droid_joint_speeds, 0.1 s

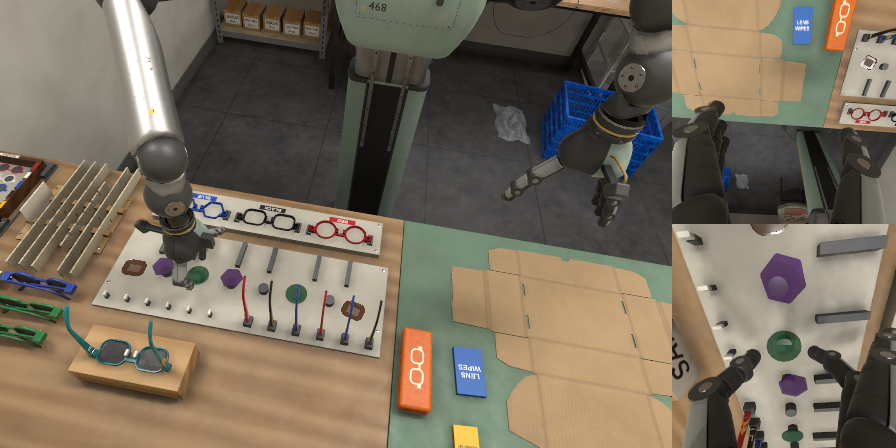R joints 92 42 -124 80 -57 7 -49, 570 -341 43, 0 0 -100, -100 2 0, 54, tips 0 -37 145, 23 100 131, 0 35 147, -23 102 129. L joints 137 46 -131 113 -74 27 -121, 486 290 327, 0 0 -100, 0 -100 0, 126, tips 0 76 145, 23 -74 147, 0 -74 147, -23 -74 147. Torso joints 782. Base. Camera 991 -34 815, -61 -4 -79, -16 98 8

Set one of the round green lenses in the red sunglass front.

[0.00, 0.00, 0.00, 0.01, 0.00, 0.00, 0.00, 0.57, 0.000, 0.000, 0.000, 0.000, 0.000, 0.000, 0.000, 0.000, 0.000, 0.000, 0.000, 0.000, 0.00, 0.00, 0.00, 0.01, 0.00, 0.00, 0.00, 0.00, 0.000, 0.000, 0.000, 0.000, 0.000, 0.000, 0.000, 0.000, 0.000, 0.000, 0.000, 0.000, 0.000, 0.000, 0.000, 0.00]
